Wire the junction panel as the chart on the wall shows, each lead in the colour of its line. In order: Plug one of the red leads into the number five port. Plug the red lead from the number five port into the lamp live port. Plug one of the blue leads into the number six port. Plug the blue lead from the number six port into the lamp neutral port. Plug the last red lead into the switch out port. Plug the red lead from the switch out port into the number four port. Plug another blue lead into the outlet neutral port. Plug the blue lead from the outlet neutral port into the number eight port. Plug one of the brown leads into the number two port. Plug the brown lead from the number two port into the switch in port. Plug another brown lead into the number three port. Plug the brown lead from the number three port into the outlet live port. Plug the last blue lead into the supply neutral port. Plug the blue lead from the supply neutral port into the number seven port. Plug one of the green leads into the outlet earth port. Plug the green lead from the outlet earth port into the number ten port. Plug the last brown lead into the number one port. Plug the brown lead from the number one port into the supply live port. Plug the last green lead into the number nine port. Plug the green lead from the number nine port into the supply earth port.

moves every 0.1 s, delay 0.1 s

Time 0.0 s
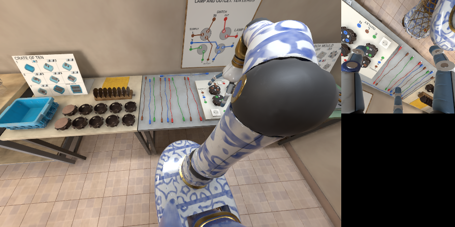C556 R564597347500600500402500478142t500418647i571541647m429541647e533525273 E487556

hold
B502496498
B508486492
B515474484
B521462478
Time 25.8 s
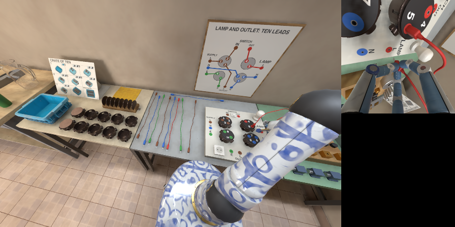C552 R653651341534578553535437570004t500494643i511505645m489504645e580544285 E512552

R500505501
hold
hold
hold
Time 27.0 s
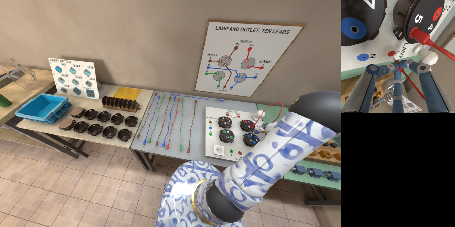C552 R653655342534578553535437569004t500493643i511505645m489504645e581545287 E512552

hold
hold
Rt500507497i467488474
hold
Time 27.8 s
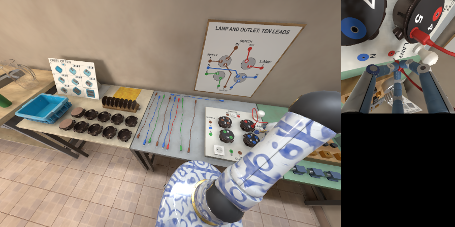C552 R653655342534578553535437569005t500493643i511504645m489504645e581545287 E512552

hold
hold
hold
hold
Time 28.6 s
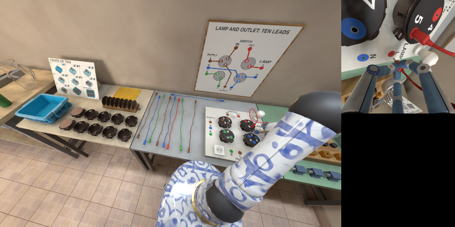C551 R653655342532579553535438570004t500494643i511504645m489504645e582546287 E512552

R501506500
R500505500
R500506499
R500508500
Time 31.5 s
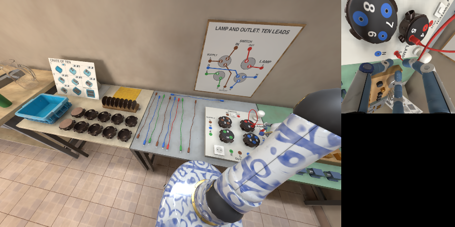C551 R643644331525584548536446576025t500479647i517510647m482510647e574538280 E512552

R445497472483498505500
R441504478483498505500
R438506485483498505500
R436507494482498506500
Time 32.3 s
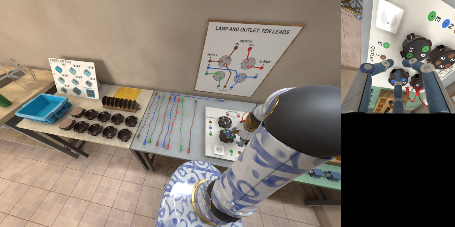C551 R591646320511599504535492594024t500480647i517510647m482510647e547529270 E512552

R436507512483497506500
R436507512484497506500
R436508512484498506500
R435508512484498507500
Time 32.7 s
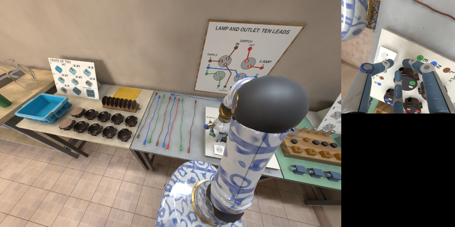C552 R564649325504598480531518593024t500480647i517510647m483510647e539532280 E512552

R435508513484498507500
R435508513484497507500
R435509512484498508500e474526534
R435509512484498508500
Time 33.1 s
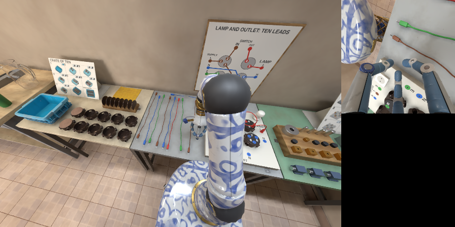C552 R536652329496591458525542587024t500480647i517510647m483510647e529539294 E512552

R435509512484498508500
R435510512484499508500
R437511511485499508500
R443513509491499505500
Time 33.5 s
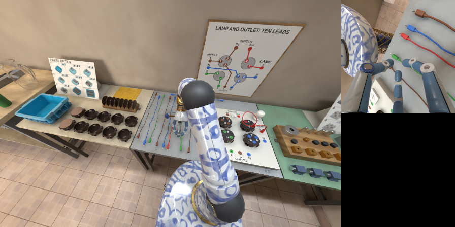C552 R508655334489577437517563575024t500480647i517510647m483510647e518553308 E512552

R452515507497500503500
R467516504
R483516502
R494511501
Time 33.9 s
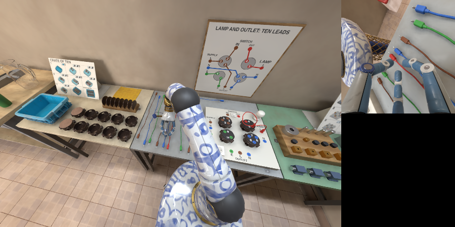C552 R491661336487573433515568572024t500480647i517510647m483510647e512565314 E512552

hold
R500501500
R500501500500500500500
hold
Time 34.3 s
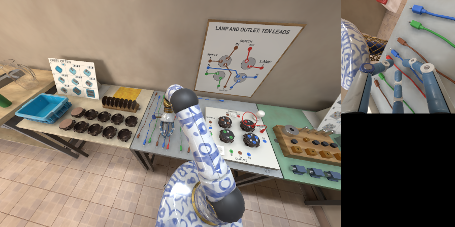C551 R490663336486573433515568572024t500480647i517510647m483510647e511566315 E512552

hold
R497506490501500500500
R495514481502499500500e491495492
R496516483
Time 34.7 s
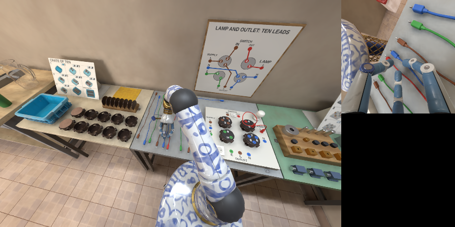C552 R489666333487574434514568572024t500480647i517510647m483510647e510566315 E512552

R498514490
R498509491
R497504487
R497502485
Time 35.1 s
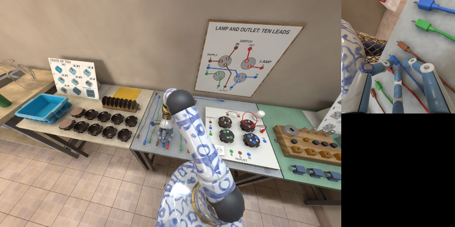C552 R488671328487574434514567573023t500480647i516509646m483509647e508566314 E512552

R498502486i501501500
R499502491
Ri502503501
R500501499m498503501
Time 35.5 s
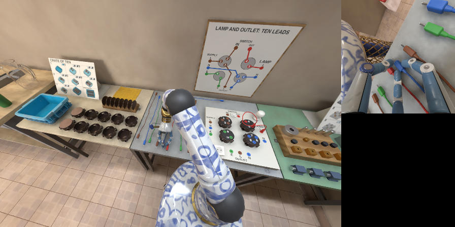C551 R487671324487574434514567573021t500480647i516508646m484508646e507564312 E512552

Ri503503502
Rt500503500i500501502m501501501
Rt500505500i498499501m503499501
R500502500t500506500i497499501
Rt500506499i496499500m504499500
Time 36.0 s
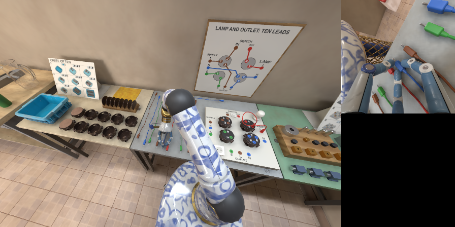C552 R487671324487574434514567573017t500484647i515507646m486507646e507564312 E512552

R500502500t500505499i496499500m504499500
Rt500503499i496500499m504499499
Rt500510495i486494492m515494492
R500500499t500519489i475488483m526488483
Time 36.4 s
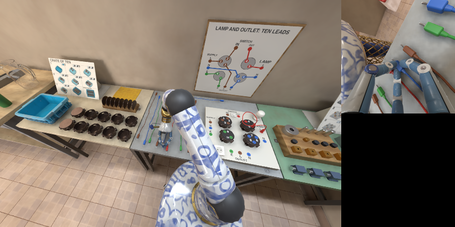C552 R487671324487574434514567573010t500489646i513505646m487505646e507564312 E512552

R500498500t500523485i469485476m531484475
R500497500
R500496501t500518488
R500492500t500516489i471486478m529486477
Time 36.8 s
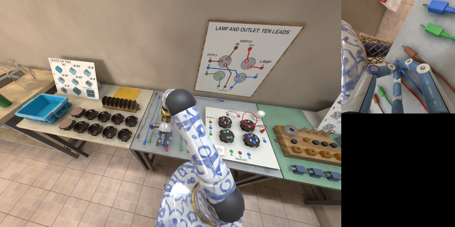C552 R487670324487574434514567573003t500496642i511503645m489503645e507564311 E512552

R500487500501500500500t500515490
R501476500503499500500i472487478m529487478
R501465501505498501500
R500453501511497502500
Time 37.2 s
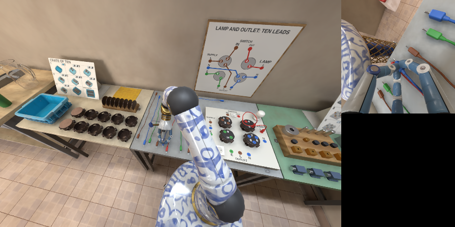C552 R487663324488576437513565575003t500496642i511504645m489503645e509559308 E512552

R500444502517495503500
R501439502520493503500
R501436503521492502500t500514491i472487480m528487479
R500436503521492501500
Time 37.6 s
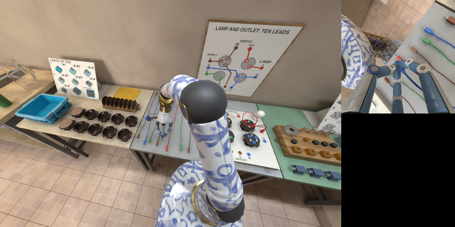C551 R488639326488590458504543590003t500496642i511504645m489503645e516541290 E512552

R500435502522492501500
R501436502522492500500
R502437503521491499500
R508439504520491498500i473488480m527487480
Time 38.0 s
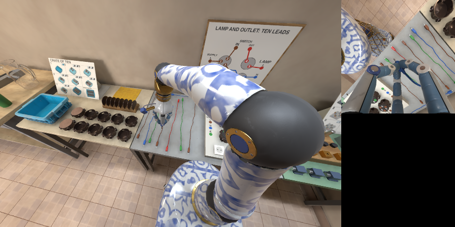C551 R488611327491599489493510599003t500496642i511503645m489503645e530529267 E512552

R518443505519491498500t500513491
R535456506512492498500
R551472508504492497500
R559488509500492496500
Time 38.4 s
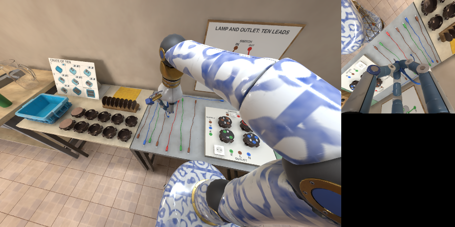C551 R499589330493599511480488597003t500496642i511504645m489503645e542526254 E512552

R562497509500492496500
R564500508499492496500e513501494
R564501508499492496500
R564501508499492496500
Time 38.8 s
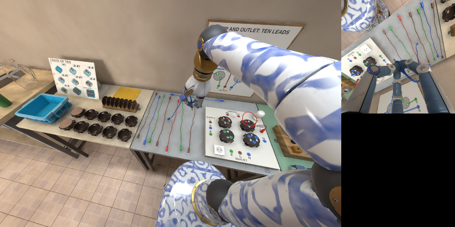C551 R526587334497599510468489594003t500496642i511504645m489503645e548526249 E512552

R565501508500492495500
R565502508500492495500
R564503507499492496500
R563508504500492498500
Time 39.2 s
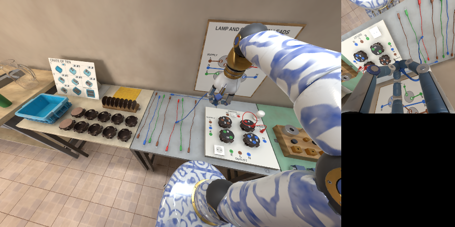C551 R554587337500599510456491589003t500496642i511504645m489503645e550527249 E512552

R563515502502492500500
R561523497506492504500
R557529494508492508500
R555534491509493510500
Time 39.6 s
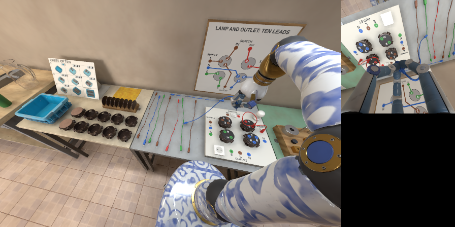C552 R580594337495599515446484582002t500496642i511504645m489503645e548526254 E512552

R554538490510493510500i472487479m528487479
R553538489511493509500
R553538489511493509500
R554540489512493509500e540528559
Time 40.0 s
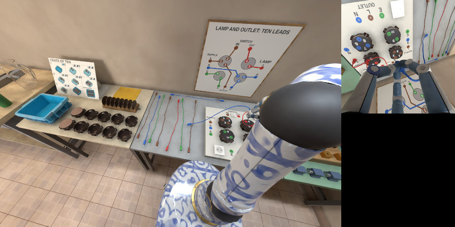C551 R602610333477593527441464572002t500496642i511503645m489503645e547529273 E512552

R554541489512493509500e554534549
R552542489512493509500e564539535
R550543489512494508500e567543523
R541544491509496506500t500513492i471487478
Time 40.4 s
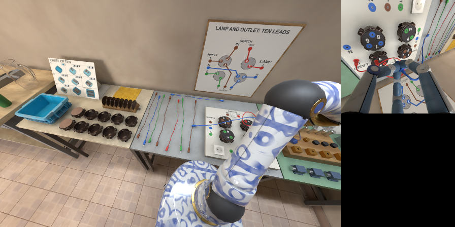C552 R623627329460583538440445558002t500497642i511503645m489503645e569543294 E512552

R530543493
R516534496502500500500
R506524498
R502514500
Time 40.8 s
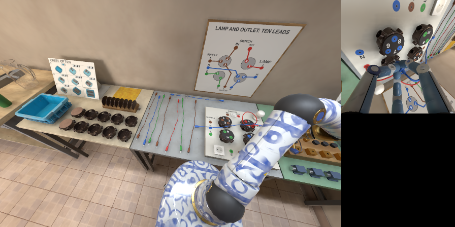C552 R634642327455579542441439552002t500497642i511504645m489503645e587557298 E512552

R501506500t500512493i472488479
hold
Rt500511493m527488480
hold
Ri473488480m526489481
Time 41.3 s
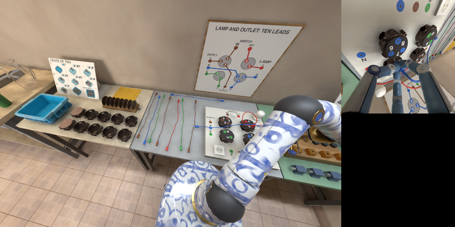C552 R634645327456579543441439552002t500497642i511504646m489503646e589559299 E512552

R500501500t500510494i474488481m526489482
R499506499i474489481
R498510499
R499509499499500500500
R500506500t500509494
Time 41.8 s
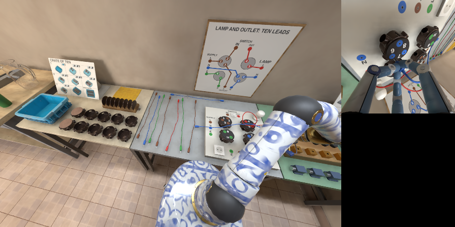C551 R634647327456579542441439553002t500497642i511504646m489503646e589560299 E512552

R500505500
R500506500e500504504
R500508500e501506505
R499510501
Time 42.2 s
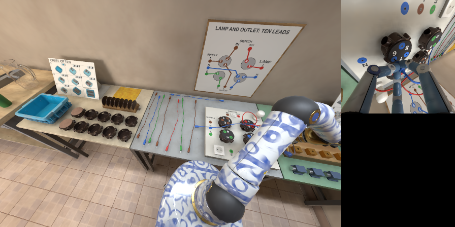C551 R634650327456579542441439553002t500497642i511504646m489504646e590561300 E512552

R499511500
R499511501t500510494i473488480m527488480
R498510501i472487479m528487480
R498510501t500510494i471486478m528486479
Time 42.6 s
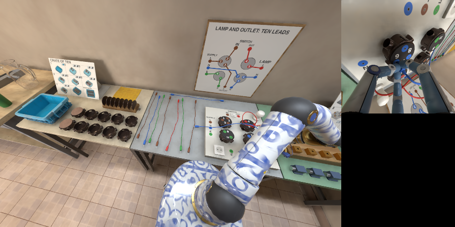C551 R634653327456579542441439553002t500497641i511505645m489504646e591563301 E512552

hold
Rt500511493i473486480m527486480
Ri474486480
hold
Rt500508495i479489486m521490486
R498505502t500503498i492496496m508496496
R498504502t500499500i500500501m500501500
R498502502t500498500i501501500m499501500
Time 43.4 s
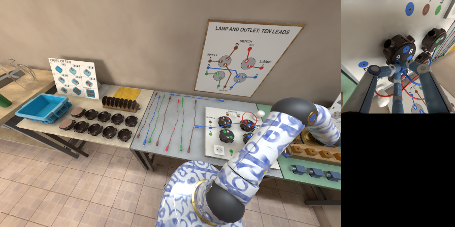C551 R634654327456579542441439553002t500498641i511505646m488504646e591563301 E512552

Rt500497501i501501500m499501500
R498499501t500496501i501502499m499501500
Rt500491502i504504500m496503500
R500497499t500486504i505505500m496505500
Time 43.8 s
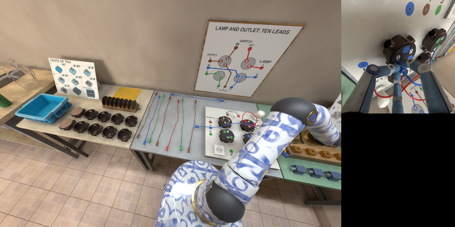C551 R634654327456579542441439553007t500496641i514506646m486505646e590563301 E512552

R502494497t500484505i503503500
R507486493t500491504i501501501m499503501
R511478491t500497502
R511468490
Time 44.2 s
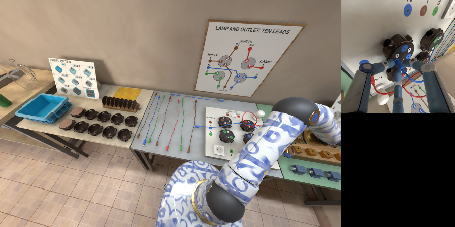C552 R635651325456579542441439553024t500480646i517510646m482510646e591562300 E512552

R506461491499501501500e495487491
R493460498494509504500e483483497
R478467506488518509500e472479502
R466481512483525512500e466481507
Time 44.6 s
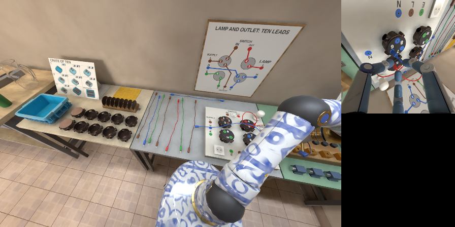C551 R637635322457580541445440559024t500481646i517509647m483510647e587556296 E512552

R460495516480529514500e463486511
R458504518479532514500e462490512
R459507518479532513500e463493512
R459508518479532513500e464495511
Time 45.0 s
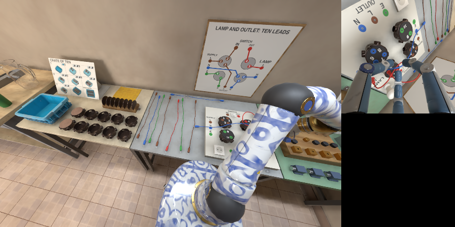C552 R621631328458583536487455588023t500481646i517509647m483510647e572549300 E512552

R459509518479532512500e465497511
R459511518479533511500i500501500e465500511
R459512517479533511500e465502511
R460513517479533511500e466504510
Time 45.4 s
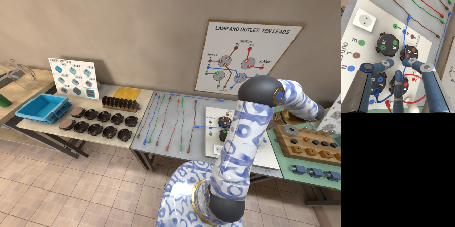C552 R603636336459586530538486592023t500481646i517509647m483510647e556547305 E512552

R460513518479534510500e465506510
R460512518480534509500e464508509
R460512517480534508500
R461512517480535507500
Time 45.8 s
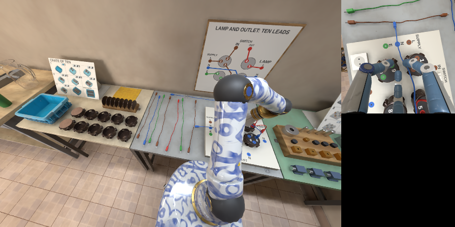C552 R585641343459588523577520561024t500481646i517510647m483510647e540550309 E512552

R460513517480535507500
R460513517480535506500e465515506
R461514517481533505500e466517506
R464517516486526504500e471516504
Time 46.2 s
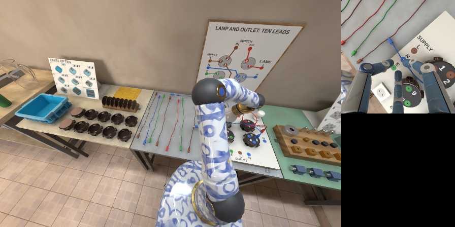C551 R568647351461591516592539506024t500481646i517510647m483510647e525555312 E512552

R469519513491518503500e478514503
R480518508495510501500
R490516504
R497510501
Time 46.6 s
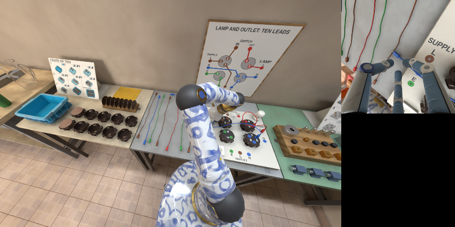C552 R555655356461591512587540473024t500481646i517510647m483510647e515561313 E512552

R499504501
hold
hold
hold
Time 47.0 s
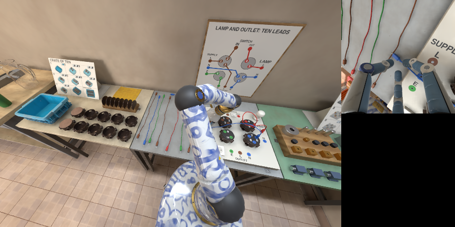C552 R554658357461591512587541473024t500481646i517510647m483510647e515562314 E512552

R489512500501497503500
R478524500501494505500
R481525501501496503500e496513508
R490520501e496512507
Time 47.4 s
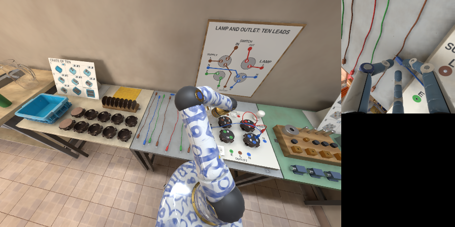C552 R548664356457590510587544478024t500481646i517510647m483510647e515564316 E512552

R496514500e499509505
R499508500e501506503
R500504500
hold
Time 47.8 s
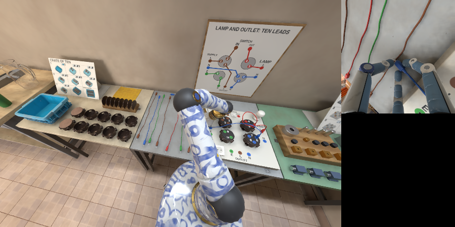C552 R547670357456589511587545478024t500481646i517510647m483510647e514568318 E512552

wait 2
Rt500504501i495497500m505497500
R501500500
Rt500505500i495497500m505497500
R501501500t500506499i495497499m505497499
